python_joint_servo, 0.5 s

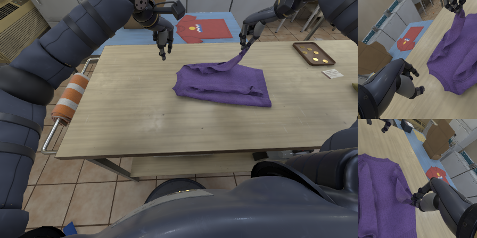R joints 101 74 -87 90 100 -67 -12, 559 -409 999, 0 0 -100, 88 47 0, 0, tips 15 39 125, 25 47 125, 7 50 126, -10 43 56, -22 42 51. L joints 87 7 -68 80 63 -80 31, 585 -95 1003, 0 0 -100, -79 61 0, 18, tips 15 -24 125, 15 -70 126, 7 -44 75, -10 -40 66, -22 -39 60. Torso joints 598. Base. Head -15 58. Camera 116 -18 1295, 51 -14 -85, -26 -97 0
right.servo_j([1.759, 1.288, -1.514, 1.568, 1.750, -1.174, -0.211])
right.gripper.move(0.000)
right.move_thumb(0.015, 0.039, 0.125)
right.move_index(0.025, 0.047, 0.125)
right.move_middle(0.007, 0.050, 0.126)
right.move_ring(-0.010, 0.043, 0.056)
right.move_little(-0.022, 0.042, 0.051)
left.servo_j([1.518, 0.128, -1.180, 1.401, 1.107, -1.389, 0.550])
left.gripper.move(0.018)
left.move_thumb(0.015, -0.024, 0.125)
left.move_index(0.015, -0.070, 0.126)
left.move_middle(0.007, -0.044, 0.075)
left.move_ring(-0.010, -0.040, 0.066)
left.move_little(-0.022, -0.039, 0.060)
torso.move(0.598)
base.move(0.000, 0.000, 0.000)
head.move(-0.261, 1.013)

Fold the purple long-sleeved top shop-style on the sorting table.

right.servo_j([1.753, 1.303, -1.506, 1.569, 1.780, -1.188, -0.261])
right.move_thumb(0.020, 0.078, 0.103)
right.move_index(0.017, 0.030, 0.116)
right.move_middle(0.004, 0.032, 0.114)
right.move_ring(-0.010, 0.044, 0.055)
right.move_little(-0.021, 0.041, 0.051)
left.move_little(-0.021, -0.039, 0.059)
